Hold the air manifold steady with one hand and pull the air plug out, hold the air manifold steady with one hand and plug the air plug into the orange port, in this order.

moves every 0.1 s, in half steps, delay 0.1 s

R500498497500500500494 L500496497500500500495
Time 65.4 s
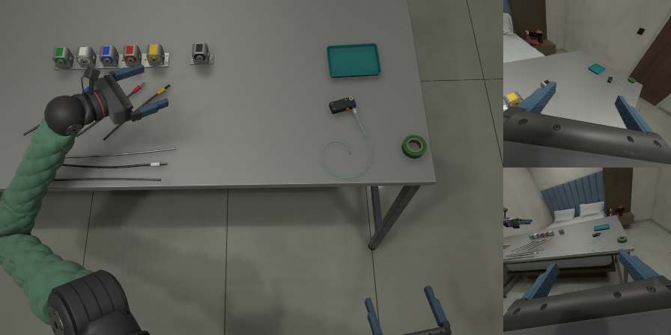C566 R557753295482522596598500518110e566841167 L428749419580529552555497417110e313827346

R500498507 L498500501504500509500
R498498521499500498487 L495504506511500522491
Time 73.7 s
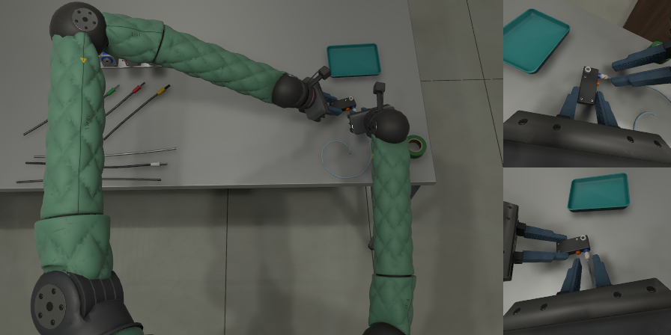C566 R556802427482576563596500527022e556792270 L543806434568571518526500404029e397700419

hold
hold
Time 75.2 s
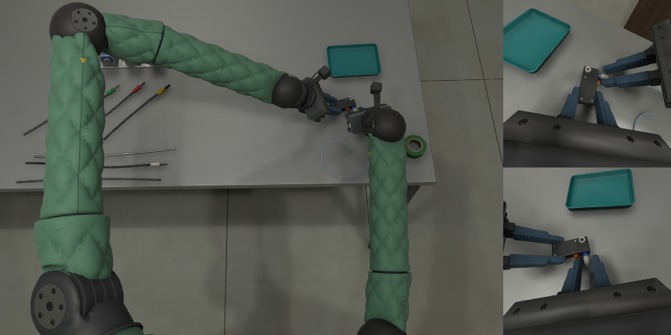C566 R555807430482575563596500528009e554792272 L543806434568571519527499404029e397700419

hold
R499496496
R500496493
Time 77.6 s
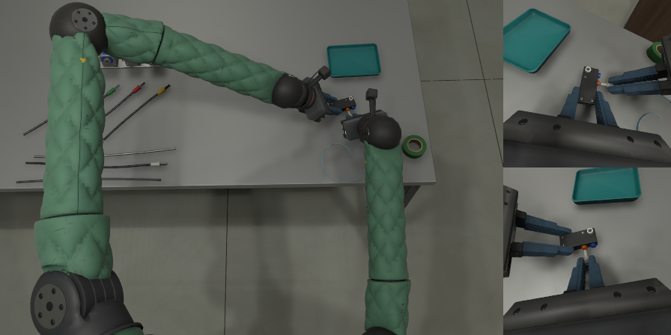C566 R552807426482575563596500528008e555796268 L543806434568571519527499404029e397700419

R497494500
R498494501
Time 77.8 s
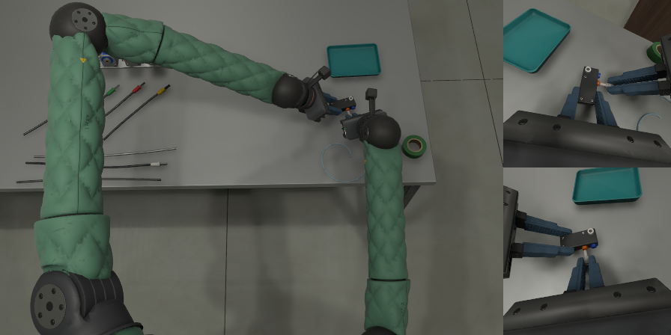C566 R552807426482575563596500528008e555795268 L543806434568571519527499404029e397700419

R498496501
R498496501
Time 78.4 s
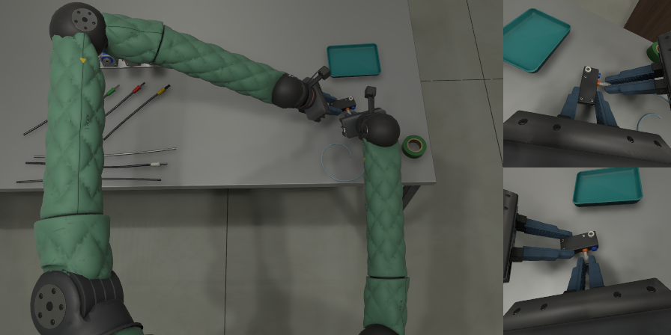C566 R552807427482575563596500528008e554795269 L543806434568571519527499404029e397700419

hold
hold
R497496502 L500496497502502499500
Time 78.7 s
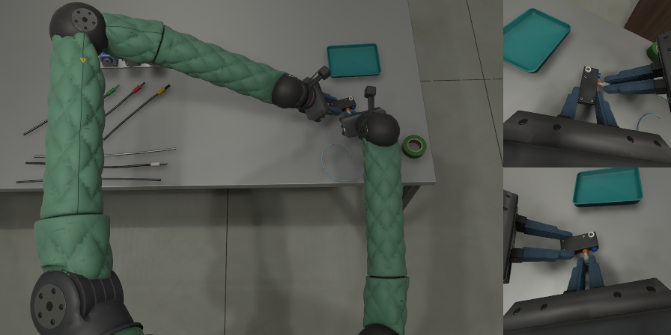C566 R552807427482575563596500528008e554795269 L543806434568571519527499404029e397700419

R496496508 L501496494
R496496508 L502498489499504498500e529488499
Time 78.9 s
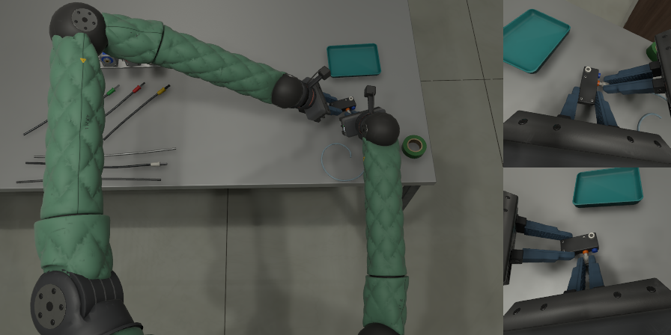C566 R551807428482575563596500528008e553794270 L543806434568570519526500404029e397701419

R496496505 L503498480496506498500e535480497
R496496508503500500500 L506498474494510499500e535480497
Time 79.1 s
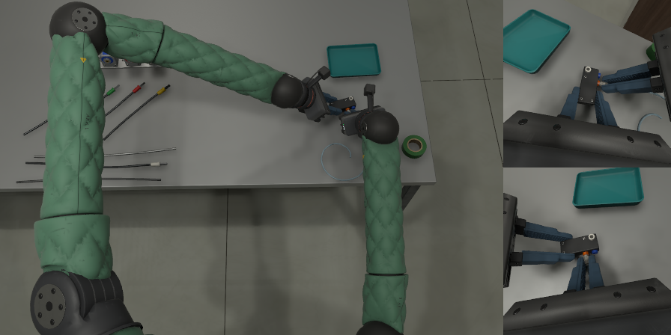C566 R551807428482576562596500528008e554794271 L543806434569570518526500404029e398699419

R494496512 L508498470494512499500e539478496
L508498470
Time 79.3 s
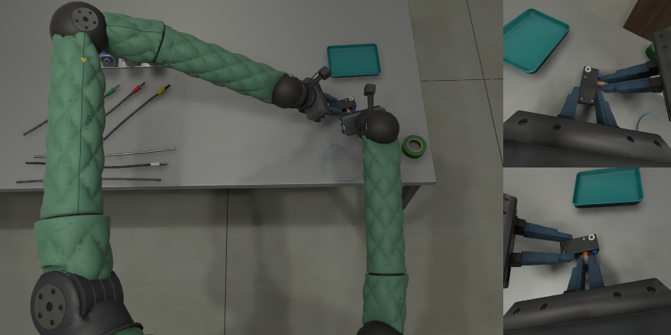C566 R552807429482576562596500528009e553793271 L544806434569571518526499403029e398700419

R493496510506500501500
L504498472
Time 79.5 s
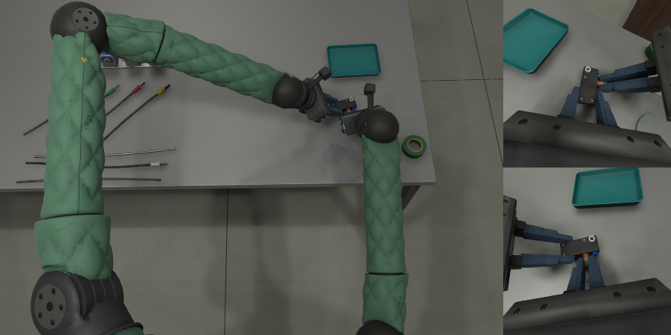C566 R552807429482576563596500527008e553794271 L544806433569571518526499403029e398700419

hold
L504498475
R495496506 L503498480496508498500
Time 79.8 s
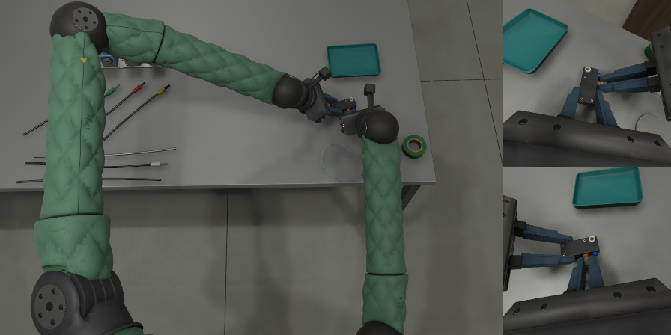C566 R552807429482576563596500527008e553794271 L544806433569571518526499403029e398700419

R495496504503500500500 L501498487499504498500
L499498496500502500500
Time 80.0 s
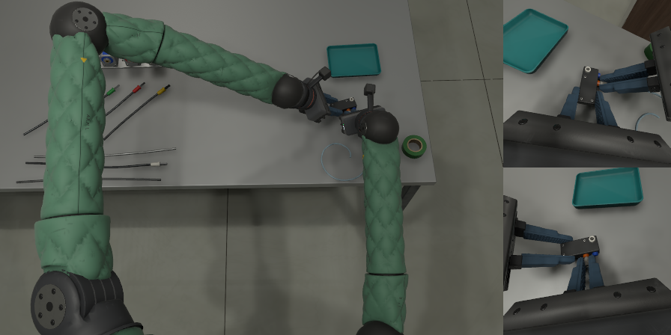C566 R551807429482576563596500527008e553794271 L544806433569570518526499403029e397700419

L497496502500498500500
R498496501500500500500 L498496504
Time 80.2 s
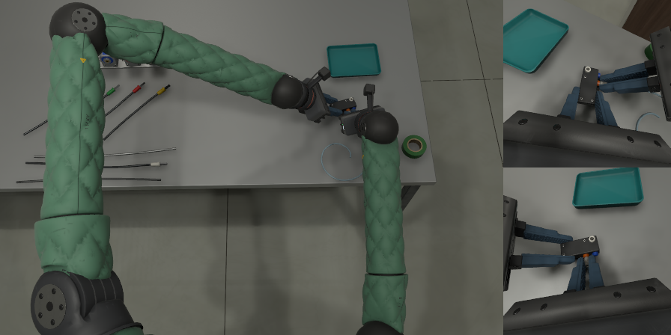C566 R551807429482575563596500527008e553794271 L543806434569570518526499403029e397700419

R500496497
R501496494
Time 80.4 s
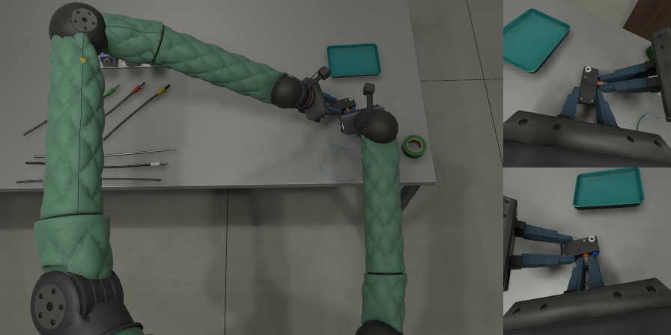C566 R551807430482576563596500527008e553794271 L543806434569570518526499403029e397700419

hold
L499496498
hold
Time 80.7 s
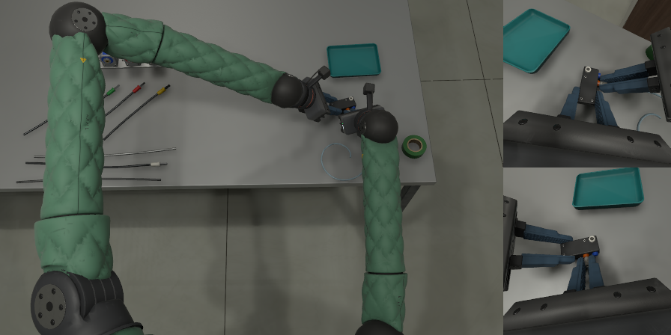C566 R551807429482576563596500527008e553794271 L543806434569570518526499403029e397700419

L499496498500498500510
L499496498500500500509
hold
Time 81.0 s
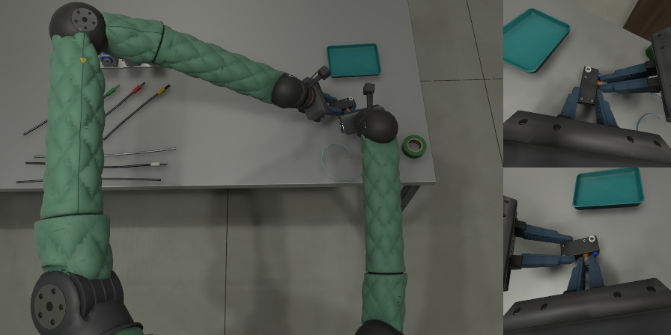C566 R551807429482576563596500527008e553794271 L543806434569571518526499403038e397700419

hold
hold
L496492495e522492499
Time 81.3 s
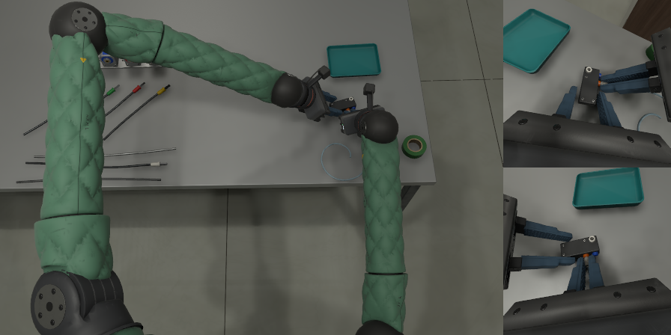C566 R551807429482576563596500527008e553794271 L543806434569570518526499403038e397700419

R499496498500500500511 L494486495e518482497
L490478493e512480496
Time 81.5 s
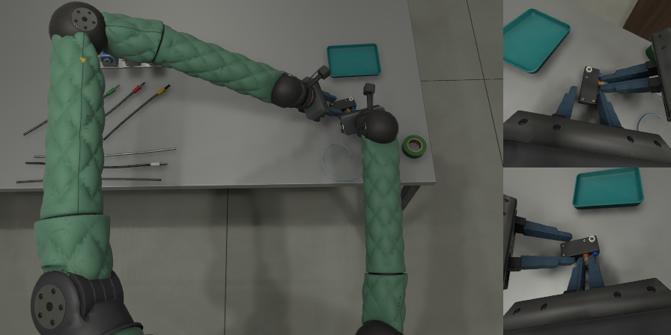C566 R551807429482576563596500527008e553794271 L543805434569570518526499403038e397698418

L485476493e509480496
R499496496 L483470493e504480495
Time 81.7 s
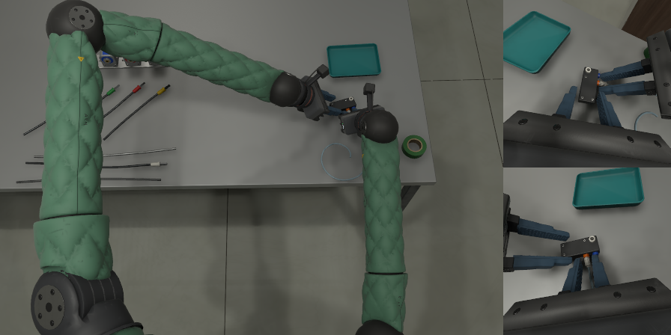C566 R551807429482576563596500527019e553794271 L542803434569570518526499403038e395696418

R499494496 L481466491501500502503e501478494
R501486492 L481464491e500474493
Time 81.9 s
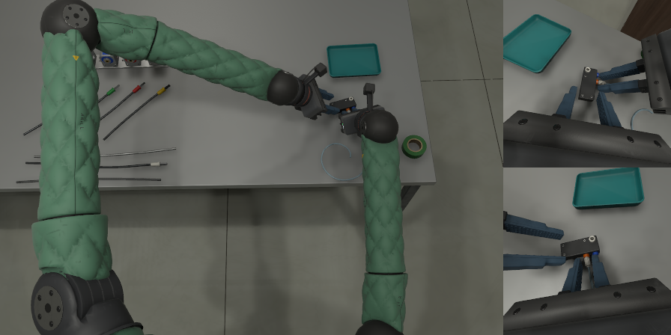C566 R551807429482576563596500527019e553794271 L540800433569570518526499404038e393694417

R502476486 L479460491500500500511e496470491
R505464479 L476456490e490470490
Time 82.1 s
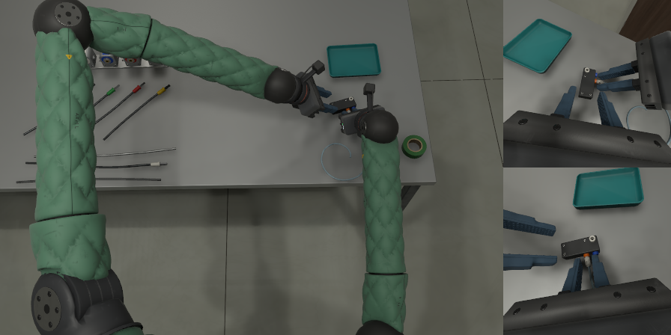C566 R551805428482576563596500527019e554794270 L538796433568571518526500403049e390691416

R505452476502498499509 L476454490500500500508e492466489
R508438470 L477454492e495466489
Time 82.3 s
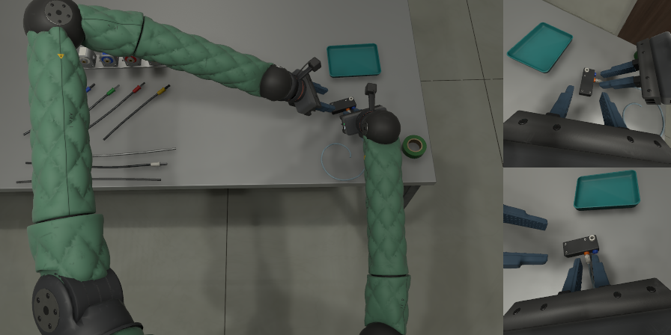C566 R552801426482576563596500527019e556793269 L535792432569570518526499403057e386688414

R509430464500500500516 L480458492500500500508e497468490
R510426463 L481462491e500472490
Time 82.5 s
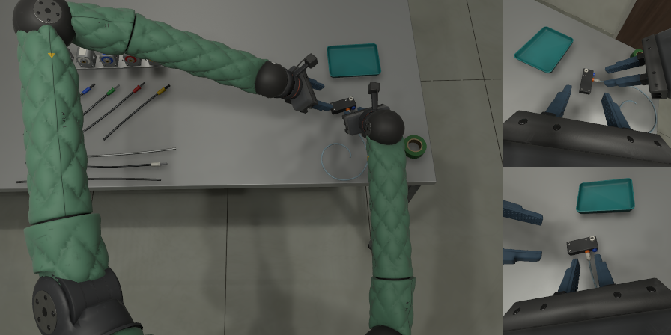C566 R553794423482575563596499528038e559791267 L533787432569570518526499403065e383685413

R508432467498500501513 L483468490501500502508e501476492
R507440473 L485472493e503480493
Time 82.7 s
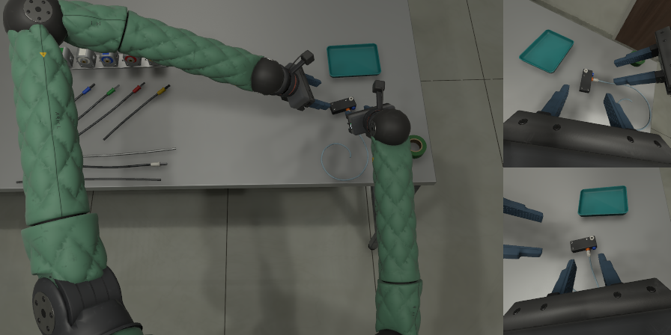C566 R554787419482575563596499527052e562789265 L531783431569570518526499403073e381683412

R505454479 L488478494e508482494
R502474486 L494486495e513488498
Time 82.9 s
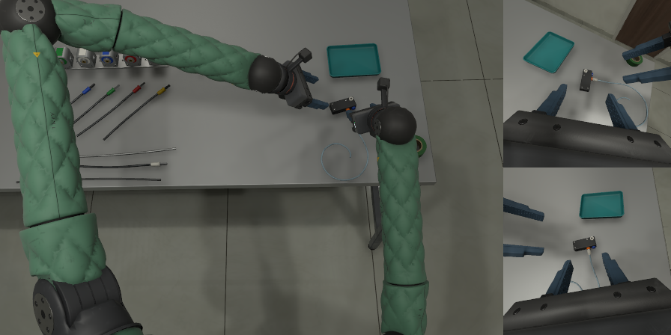C566 R555781417482576563596500528054e564787265 L529781431569570519526500403073e379682411

Le518492501
hold
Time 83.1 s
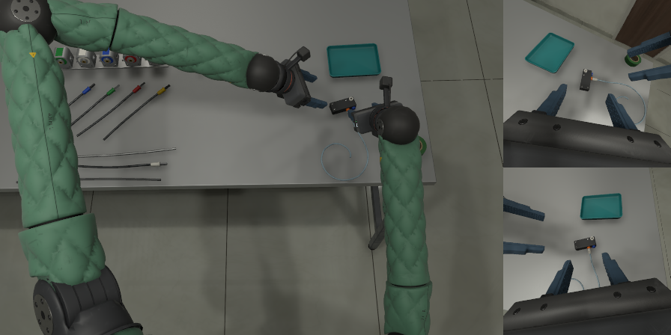C566 R555779416482576563596500527054e564787265 L529780430568571518526500403073e379681411

hold
hold
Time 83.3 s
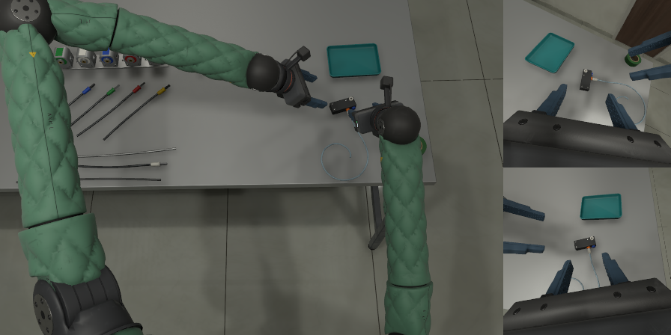C566 R555779416482576563596500528054e564787265 L529780430568571518526500403073e379681411

hold
hold
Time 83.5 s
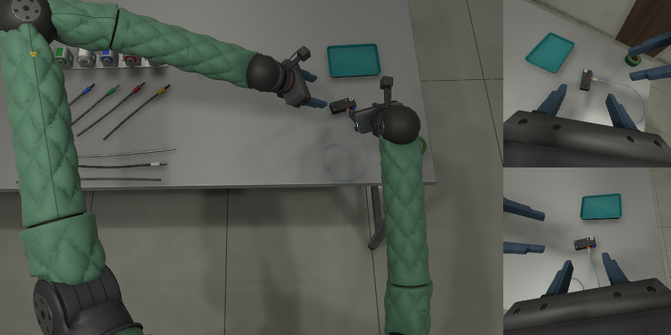C566 R555779416482576563596500528054e564787265 L529780430568571518526500403073e379681411

hold
hold
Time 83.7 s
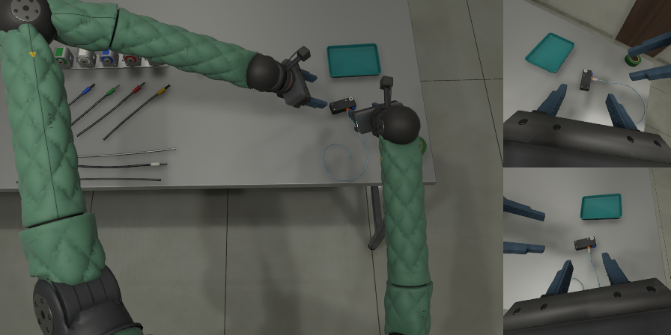C566 R555779416482576563596500528054e564787265 L529780430568571518526500403073e379681411

hold
hold
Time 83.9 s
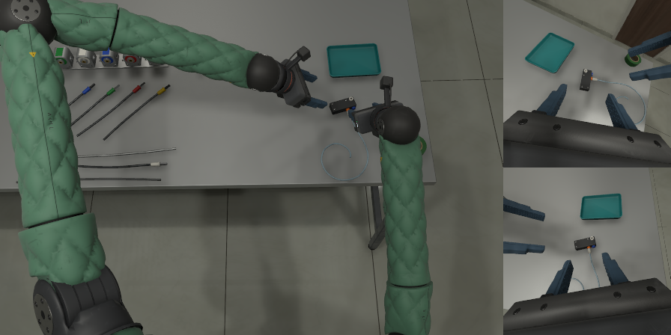C566 R555779416482576563596500528054e564787265 L529780430568571518526500403073e379681411

hold
hold
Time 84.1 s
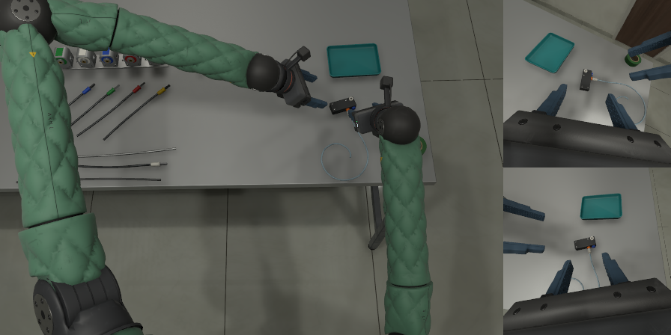C566 R555779416482576563596500528054e564787265 L529780430568571518526500403073e379681411

done
